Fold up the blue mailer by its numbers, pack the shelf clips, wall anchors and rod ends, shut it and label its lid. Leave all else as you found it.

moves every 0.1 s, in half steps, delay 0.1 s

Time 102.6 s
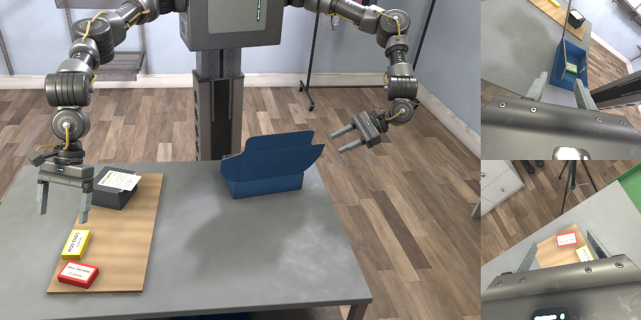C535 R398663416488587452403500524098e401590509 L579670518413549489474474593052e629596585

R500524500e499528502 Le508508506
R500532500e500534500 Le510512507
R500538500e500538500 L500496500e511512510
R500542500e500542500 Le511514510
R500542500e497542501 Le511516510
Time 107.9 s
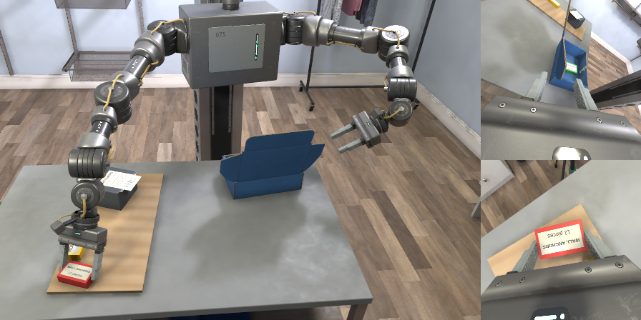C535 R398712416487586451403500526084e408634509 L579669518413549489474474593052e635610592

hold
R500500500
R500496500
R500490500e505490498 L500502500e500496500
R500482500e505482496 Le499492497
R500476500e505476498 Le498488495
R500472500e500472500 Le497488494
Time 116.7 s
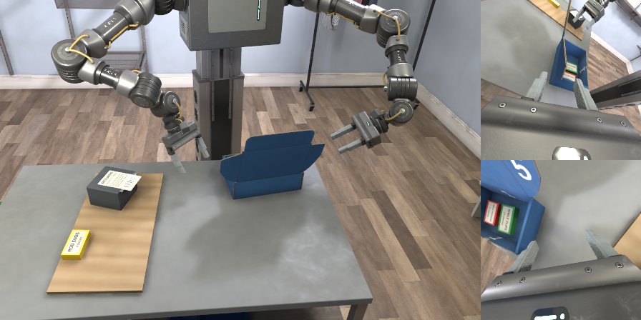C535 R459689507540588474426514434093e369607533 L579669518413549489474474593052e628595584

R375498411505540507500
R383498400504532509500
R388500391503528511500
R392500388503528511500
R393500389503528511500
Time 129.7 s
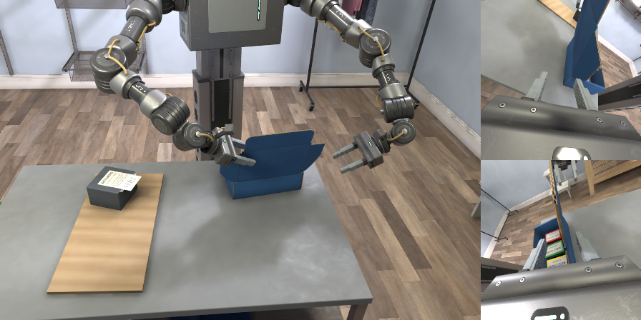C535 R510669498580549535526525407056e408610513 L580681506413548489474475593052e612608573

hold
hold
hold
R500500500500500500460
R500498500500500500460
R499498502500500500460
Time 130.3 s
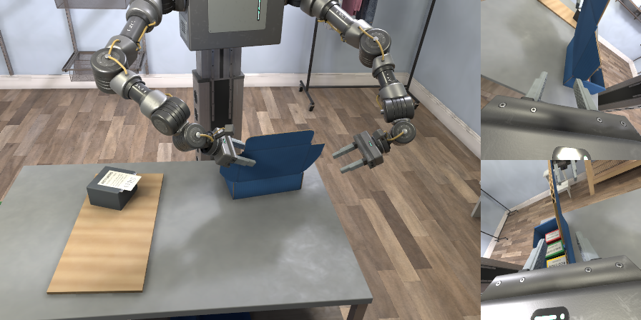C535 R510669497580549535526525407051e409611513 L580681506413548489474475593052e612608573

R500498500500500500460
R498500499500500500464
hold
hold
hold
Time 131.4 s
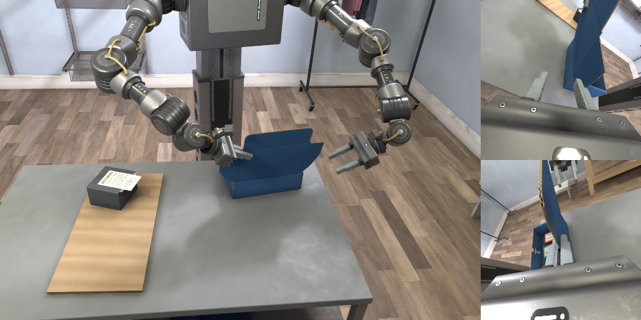C535 R510669497580549535526525407002e409610512 L575681505413548489474475593052e612608572

L476500494
L485500494
hold
hold
hold
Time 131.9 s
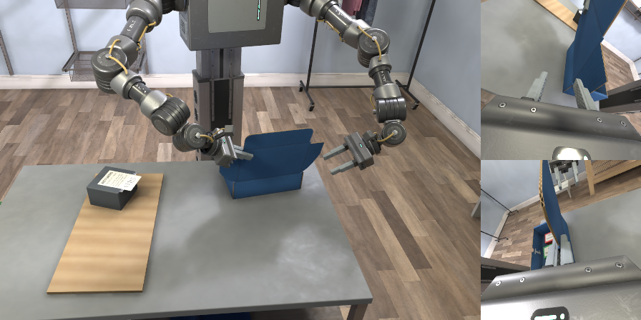C535 R510669497580549536526525407002e409610512 L572681504413548489474475593052e611608571

L494494524
L486488547
L474482558
L463482553
L450484539
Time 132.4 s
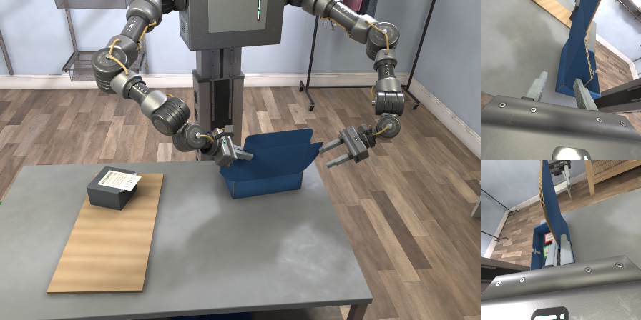C535 R510669497580548536527525407002e409610512 L568678513413548488474476593052e621603579

L441490526502500501500
L435492508
R501502498500502500500 L434496492
L438500476
L449504468
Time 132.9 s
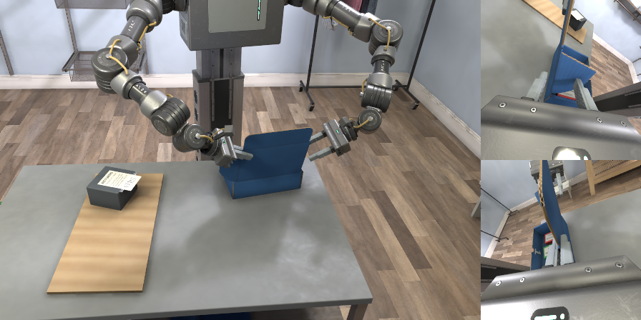C535 R510669497580549536526525407002e409610512 L553676515413548489474475593052e621603579

L470504475
R502502501 L488502489
hold
hold
L497500496500502500460
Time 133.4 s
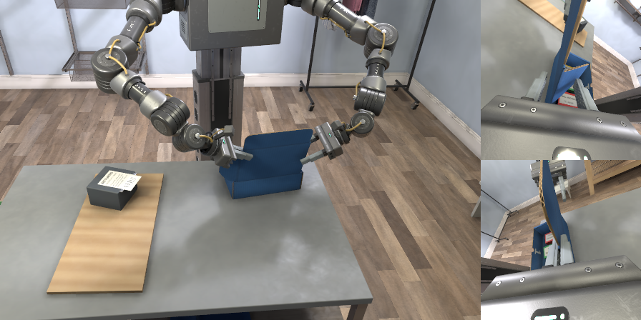C535 R510669497580548535526525407002e409610512 L549677512413548489474475593052e618604576

L493502492499506502460
L489502490499508502460
L491502491499508502464
hold
hold
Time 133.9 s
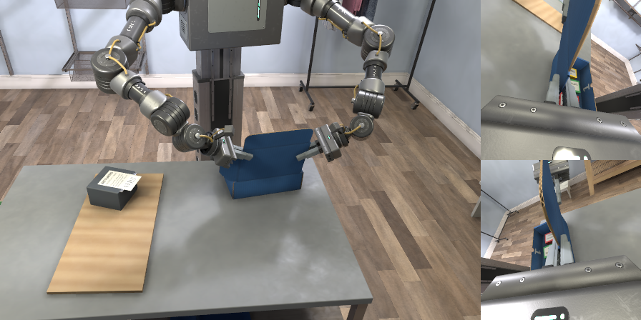C535 R510669497580548535526525407002e409611513 L548677510412547493479475595007e614605573

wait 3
R502502501500500500540
R502502501500500500540
R502502501500498500540
R502502501501498498540
R500500500500500500530
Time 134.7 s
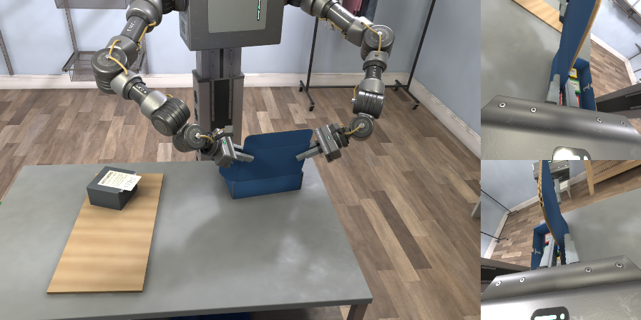C535 R511670497580548536526526407030e410611512 L547677510412547493480475595007e614605573

hold
hold
hold
R481506497
R448518491
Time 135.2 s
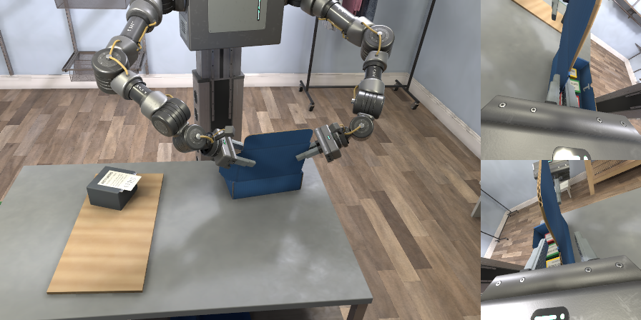C535 R510670497580548536526525407052e409611513 L547677510412547493479475595007e614605573

R417528486
R406532484
R407530480
R411524476
R433522460
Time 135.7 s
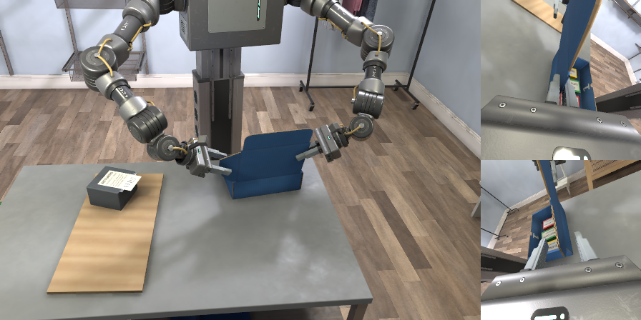C535 R489677492580548536526525407052e399610515 L547677510412547493479475595007e614605573

R470522437
R516518440
R548510469
R547500514500500500500
R524490549
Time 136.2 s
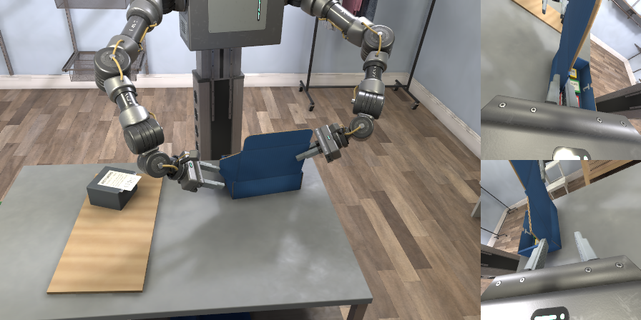C535 R491680484580548536526526407052e411610512 L548677510412547493479475595007e614605573

R507482567
R516480572e440506523
R541484564e470508514
R561490552
R573494534
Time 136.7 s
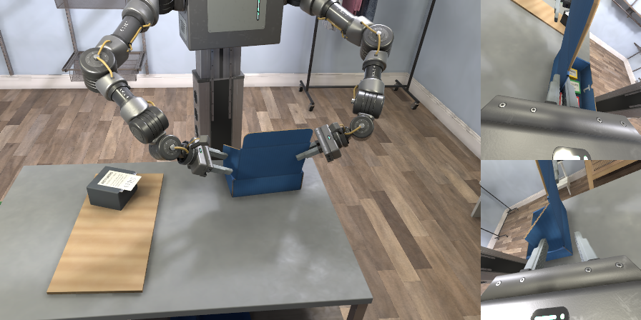C535 R497677499580548536526525407052e400613516 L548677510412547494480475595007e614605572

R575500512
R559504500
R531504496
hold
hold
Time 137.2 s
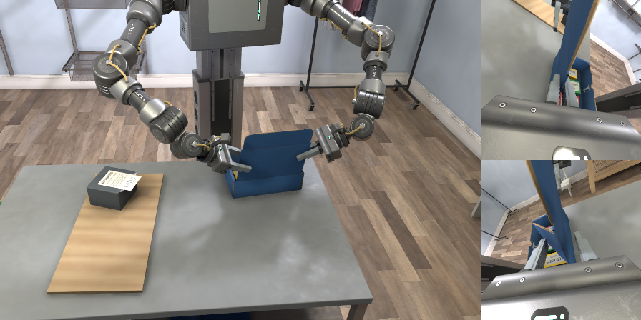C535 R508677500580548536526526407052e408615515 L548677510412547494480475595007e614605573

hold
R505500498500498500460
R512500499501494498460
R514500499499492497460
R511502497499492497460
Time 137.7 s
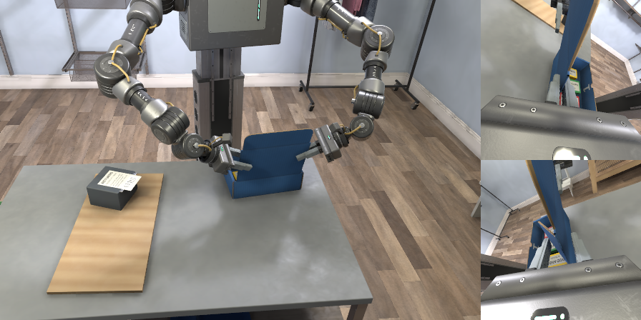C535 R509677500579547539530525408026e411615514 L548677510412547493479475595007e614605573

R506502497
hold
hold
R501500503
hold
hold
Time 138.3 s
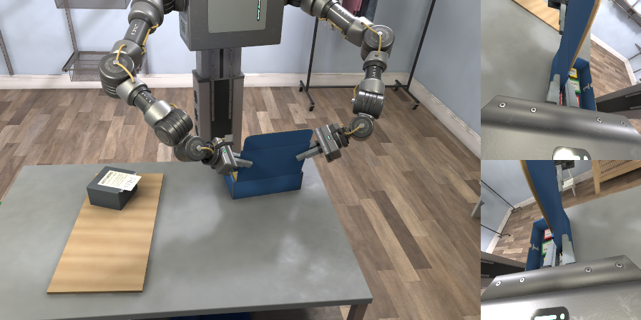C535 R510677500579547540532525408007e413614513 L548677510412547493479475595007e614605573

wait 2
L500500500500500500540
L500500500500500500540
L500500500500500500540
L500500500500500500527
hold
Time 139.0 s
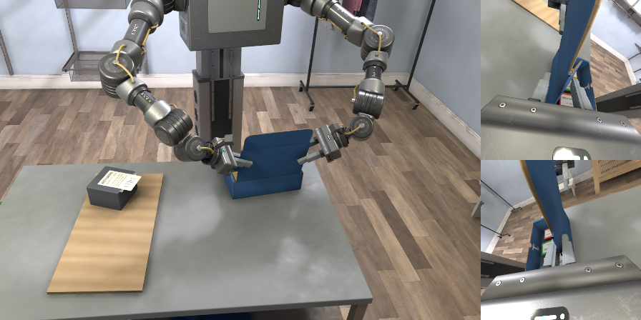C535 R510677500579547540532525408007e413614513 L548677510412547493480475595049e614605573

hold
L514498512500496500500
L540494535501490498500e549482540
L562478537501490494500e561464548
L563448518503494490500e548442530
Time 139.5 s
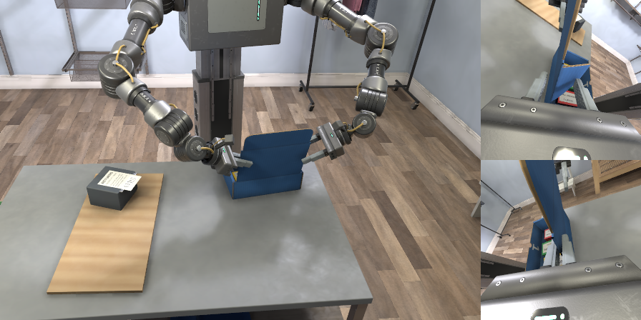C535 R510677500579547540532525408007e413614513 L554676515413549490475475593052e621602578

L552426482504500488500e520430497
L541416456505504487500
L528422434504506484500
L520436415504506484500
L492452412504504484500
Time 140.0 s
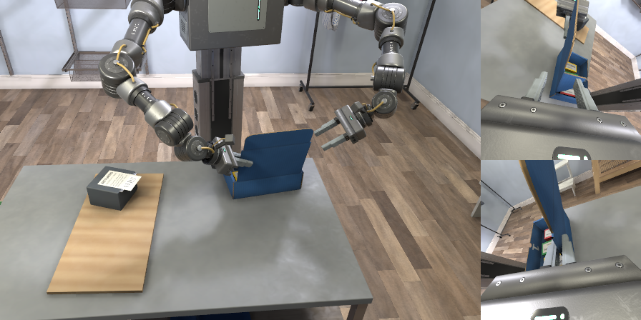C535 R510677500579547540532525408007e413614513 L564658504419559493474475593052e618585572

L453468426507504483500
L416476444507504483500
L395482458504504484500
L390486464503504486500
L390488469503504486500
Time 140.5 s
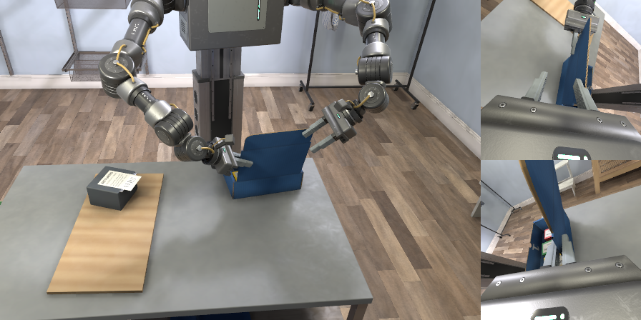C535 R510677500579547540532525408007e413614513 L546652490427569498474475593052e598579557

L401488482503504486500
L419486507503504486500
L444494538503504486500
L461506561504504484500e512466507
L474528570507504483500
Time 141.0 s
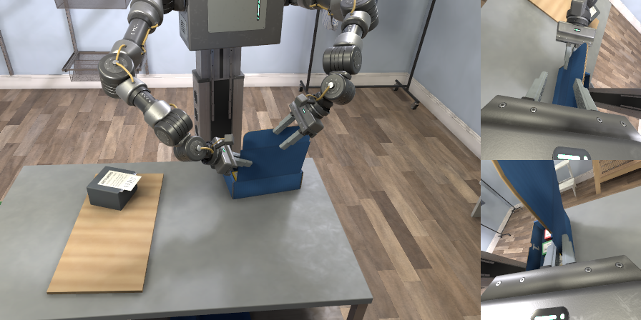C535 R510677500579547541533525409007e413614513 L528650493437578502473476593051e589572553

L478552563507506483500
L481570549506504485500
L486574535503502490500
L492558523
L495532513501500498500
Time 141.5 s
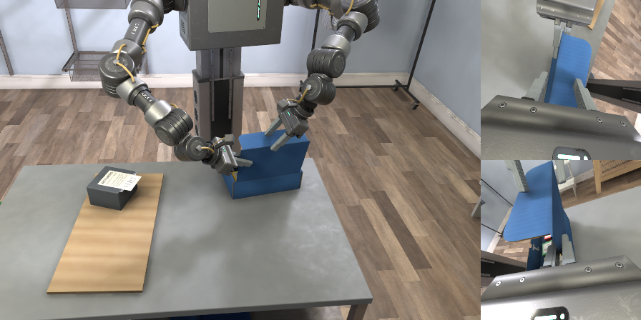C535 R510677500578547541532525409007e413614513 L524662504445583507474475593052e589575552

hold
hold
hold
R501500498500500500540
R501500498500500500540
R500500500498500499540
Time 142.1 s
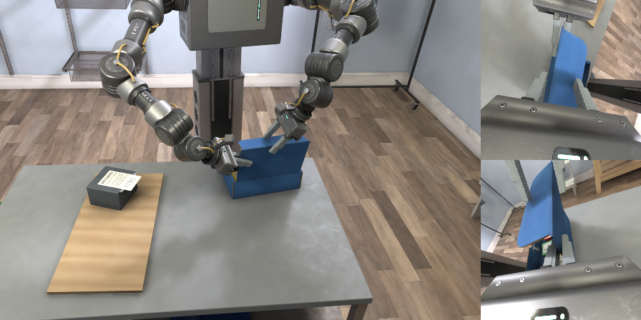C535 R510677500578547541533525409008e413614513 L524663505446584507473475593052e588576552

R499500502498500499540
R501500503498500499540
R501500503497500501540
R499500502497500501540
R499498502498500499529
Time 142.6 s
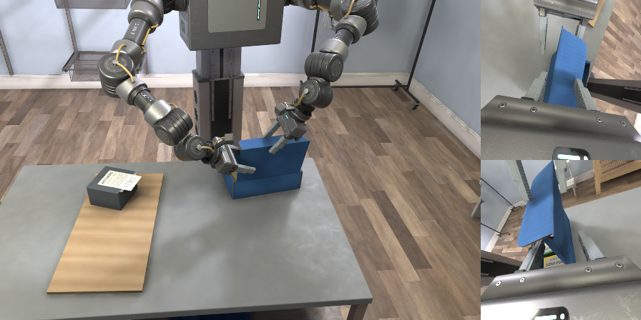C535 R510677501578547540533523408080e412614513 L524664505446584508474475593052e588576552

R499498502
R498500504
R498500504497500501500
R497500505
R491498513499506502500
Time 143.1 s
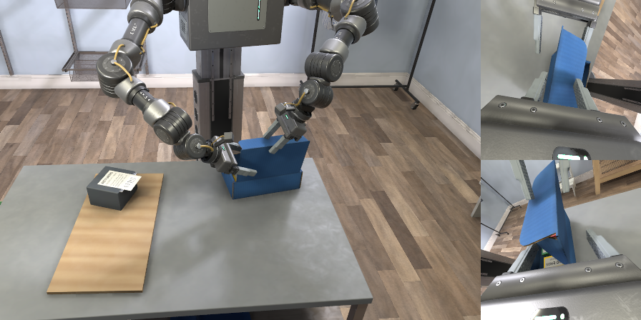C535 R510677501579548540533522408095e411614514 L524664505446584508474475593052e588576552

R481496519499512502500
R451494508499510502500
R425498492498506504500 L502504501
R421514499490500515500
R441532526480496530500
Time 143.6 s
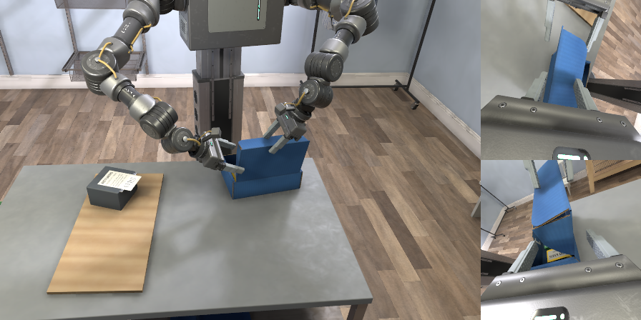C535 R497677503579552533526521406095e397613517 L524664505446584508473475593052e588576552

R467548555468492544500
R481556571462492555500e512476486
R489556573458492557500e543480475
R491552561462492555500e562488472
R493550539474496536500
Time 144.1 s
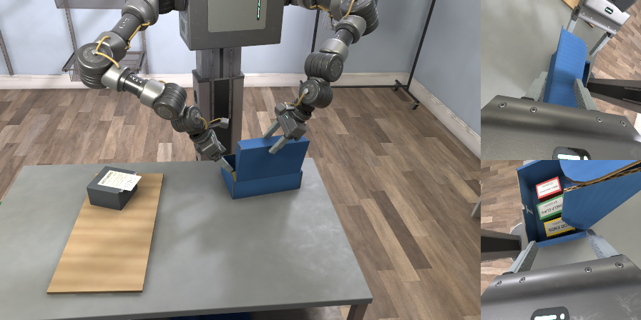C535 R491690518547587516527503404095e401608514 L524664505446584507474475593052e588576552

R497550519
R496556507498500504500
R499550502
R502532501
R498518499
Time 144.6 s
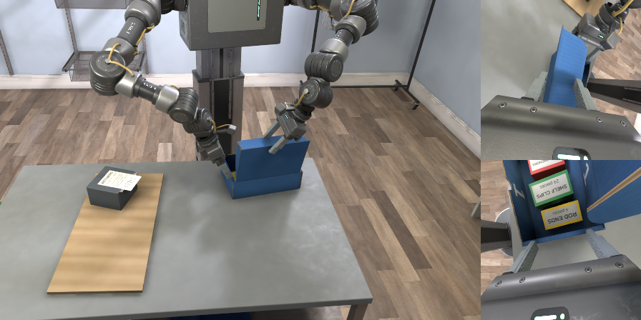C535 R491699521542590512528500404095e405614515 L524663505446584507473475593052e588576552

hold
hold
L493512526484500496500
L484518557469500490500e559492525
L478524576456498488500e564492529
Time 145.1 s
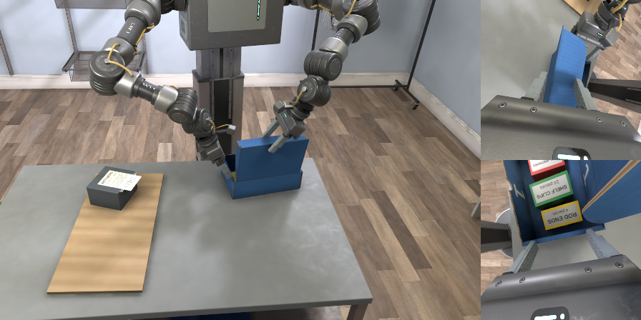C535 R491699521542590512528500404095e405614515 L522664510448586499473485595053e594575555

L479532575456498488500
L481542569457498487500
L481550567456500486500
L483556559455500487500
L484564552455500487500e494586503
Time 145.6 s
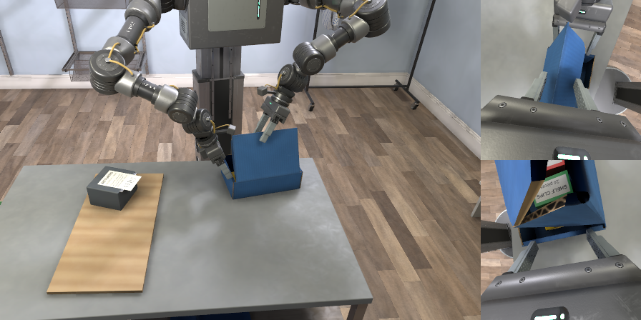C535 R491699521542590512528500404094e405613515 L517673529457584467473523593053e600581558

L486570544453500486500e495616513
L486572535450500487500e513658543
L491566525458498489500e525668568
L500558518471498491500e522648577
L504552509481498492500e513616570
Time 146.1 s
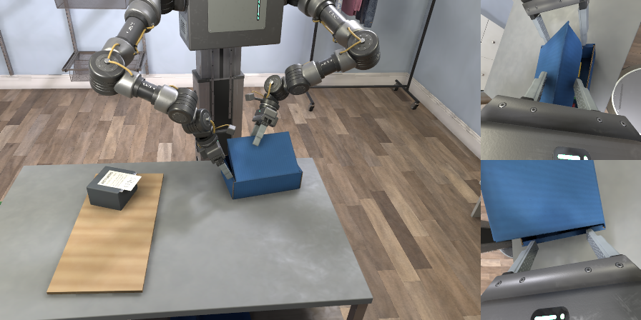C535 R491699521542590512528500404094e405614515 L513687538464571440477556580053e602614568

L507546504489498494500e508584558
L507530499e504550536
Le502522517
L507508495
hold
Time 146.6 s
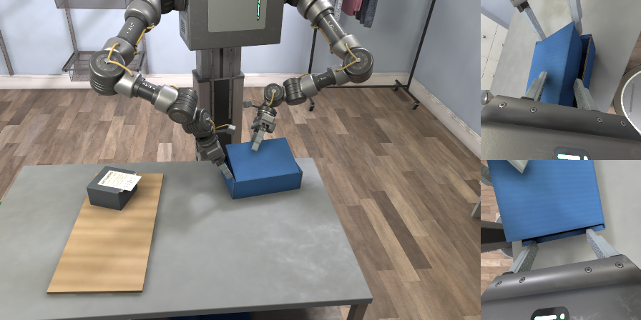C535 R491699521542590512528500404094e405614515 L513693539466569436478560577053e603625575

hold
L501506503516498504511e500470479
L498506512531498510500e496444460
L495504518544500512500e495440459
L494508524552500514500e496452469
L495506527558500515500
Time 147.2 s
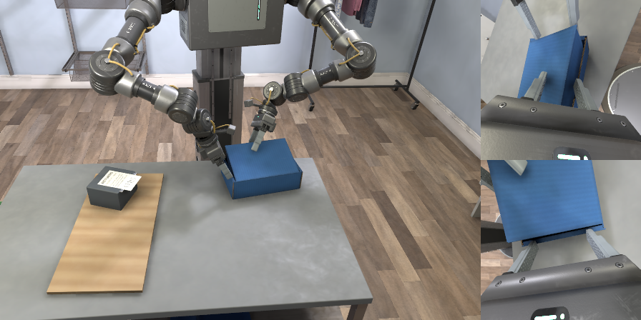C535 R491699521542590512528500404094e405614515 L512693542461578450474543587054e603616569

L497512528558500515500
L497520528552500514500
L496530520538500509500
L499530511524500506500
L498520504
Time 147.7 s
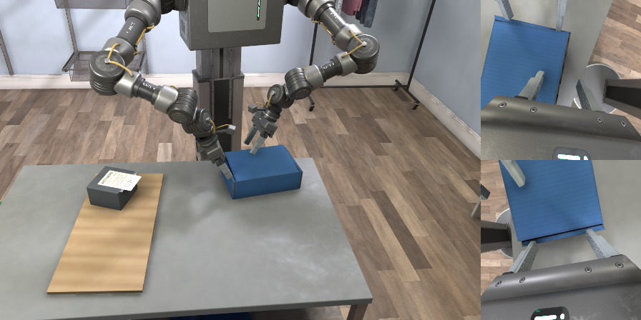C535 R491699521542590512528500404094e405614515 L511697548453587483472503596064e601613566

R496504500 L503500499
R484470496 L511468497
R470438493496502503500 L525446491
R456430488484512501500 L553448485e545448510
R445452489472522501500 L577464482e559450525
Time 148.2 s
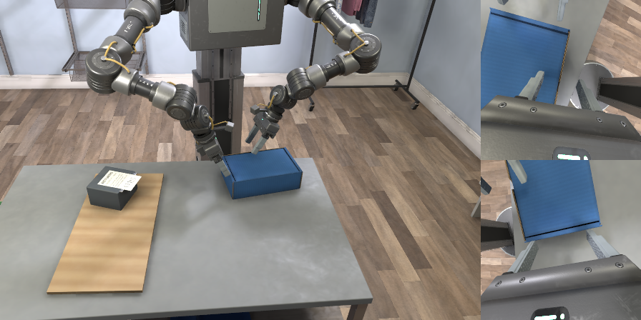C535 R487692519541591510527499404095e399608515 L514692547452587486472500596064e606606567

R437476487460532499500 L591478478
R429484481451538499500 L593480474
R418486479446542499500e420520553 L595482474
R418484479449540498500e418528565 L587484476
R437486487462530498500e431530563 L563488484
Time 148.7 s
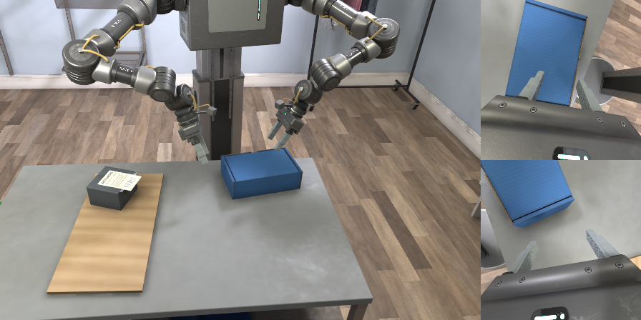C535 R470686515538586465498463407095e380610525 L536686541452587486472500596064e621597577

R459492492476520499500 L539492491
R475494491482514500500 L526496493
R481496492485512499500e461554570 L525498491
R480492494485510499500 L527496492
R481488492483510498500 L523494494
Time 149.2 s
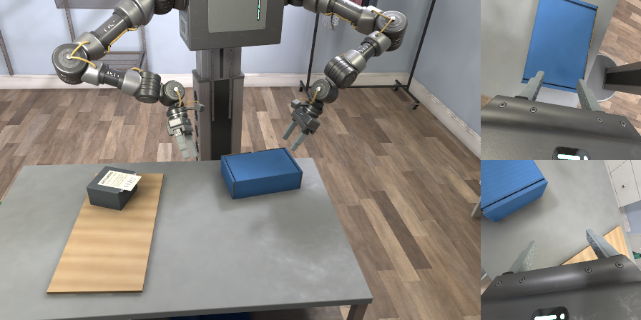C535 R461684514531577444484446417095e369621541 L546684538452587486472500596064e625594580

R474488489482512500500 L522494496
R468492488482514500500e516620624 L518496496
R459494487479516500500e530618631
R453494486477520501500
R452494488475520500500e537576606
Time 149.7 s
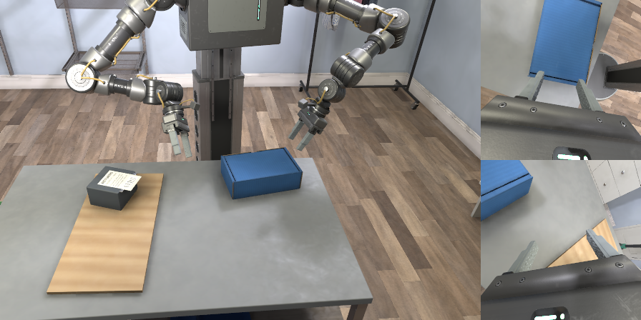C535 R454682512525568431476436427095e372645568 L550683538452587486472500596064e626593582

R455494490475520500500e528556592
R446488487466526500500e526546604
R424480485455536499500e530544627
R414476486445544501500e541544641
R417474490441546500500e560544636
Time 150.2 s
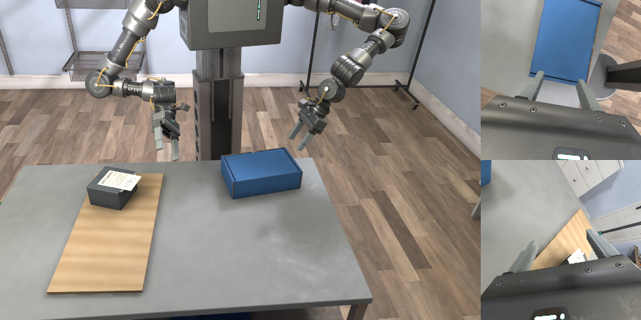C535 R439679510507547412462420454095e378656594 L550683537452587486472500596064e626593582

R426490495448540500500e560532613
R429514497462530500500e540516582
R445550498478516499500e519506542
R464582499
R486578501
